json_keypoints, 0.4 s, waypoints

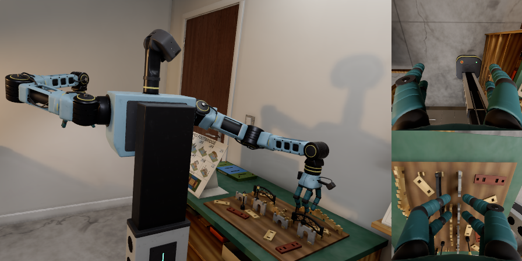R -357 -497 137, 0 1 -100, -6 100 1, 20, tips 19 -18 131, 19 18 131, -19 17 131, -19 -17 131. L 450 209 309, 0 0 -100, 0 -100 0, 112, tips 19 66 131, 19 -66 131, -19 -66 131, -19 66 131. Base. Camera -946 387 567, 84 -51 -18, -51 -86 9
{"right": {"points": [-357.7, -498.0, 257.1, -356.2, -516.8, 137.0, -358.7, -477.3, 137.3], "thumb": [18.6, -18.2, 131.1], "index": [18.6, 17.6, 130.9], "middle": [-18.6, 17.4, 130.9], "ring": [-18.6, -17.4, 130.9]}, "left": {"points": [449.7, 208.7, 429.1, 449.7, 142.9, 309.1, 449.5, 274.6, 309.2], "thumb": [18.6, 66.1, 131.0], "index": [18.6, -66.1, 131.0], "middle": [-18.6, -66.1, 131.0], "ring": [-18.6, 66.1, 131.0]}, "base": [0.0, 0.0, 0.000]}

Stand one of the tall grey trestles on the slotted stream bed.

{"right": {"points": [-371.5, -492.4, 182.0, -370.5, -508.8, 61.5, -372.3, -468.8, 62.6], "thumb": [18.6, -17.6, 131.3], "index": [18.6, 18.0, 131.0], "middle": [-18.6, 17.8, 131.0], "ring": [-18.6, -17.8, 131.0]}, "left": {"points": [448.7, 208.4, 429.5, 448.8, 142.7, 309.4, 448.7, 274.4, 309.6]}}
